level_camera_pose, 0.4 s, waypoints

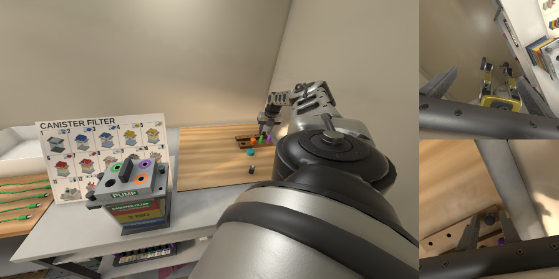R 312 456 657, 1 99 15, 100 0 -9, 36. L -365 89 -42, 0 100 0, 59 0 81, 110. Base. Head -54 38. Camera 506, 0 61 79, 100 0 0
R578614414501599515600500491036 L409522240500600500559500581110 B500500500 E500500

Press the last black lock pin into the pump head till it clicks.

R578615414501599515600500491009
